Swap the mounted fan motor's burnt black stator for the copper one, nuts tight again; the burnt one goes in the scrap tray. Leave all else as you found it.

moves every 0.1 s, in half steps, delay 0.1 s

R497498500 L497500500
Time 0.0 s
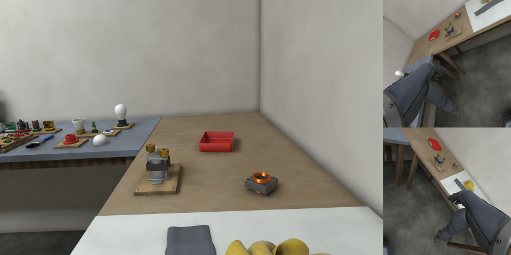C515 R367522327500600500593500537096t515488623i521606624m504606625r487607622l472604602e343506247 L340535397500600500407500463096t515512623i521394624m504394625r487393622l472396602e264541384

B502501499
B507504495
R499500502 B513507489
B520511483
L502500504 B527514478
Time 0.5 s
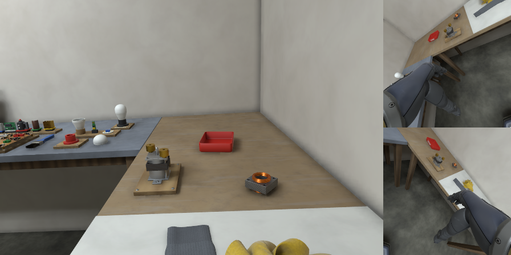C515 R370522328500600500594500534096t515488623i521606624m504606625r487607622l472604602e344505249 L346535399500600500406500466096t515512623i521394624m504394625r487393622l472396602e270541388

B533517474
B538520470
B543523466
B548525462
B552526458
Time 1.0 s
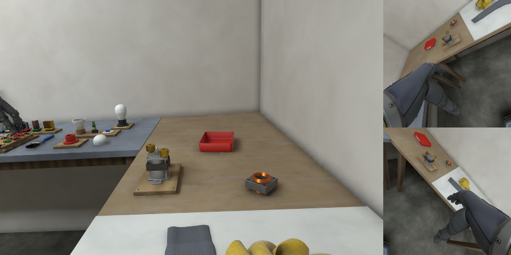C515 R387522332500600500597500522096t515488623i521606624m504606625r487607622l472604602e351506256 L371535405500600500402500478096t515512623i521394624m504394625r487393622l472396602e295541404

B555527456
B558529454
B560530453
B560530452
B561530451
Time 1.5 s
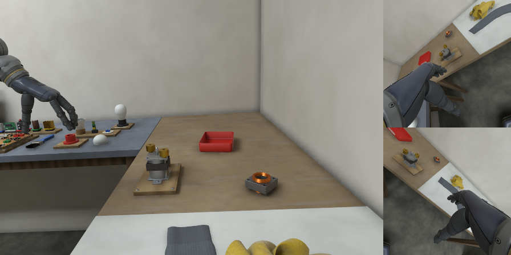C515 R412522333500600500600500505096t515488623i521606624m504606625r487607622l472604602e363506265 L409535408500600500400500496096t515512623i521394624m504394625r487393622l472396602e334541421

B561530451
B559530453
B557529455
B554528456
B551526459
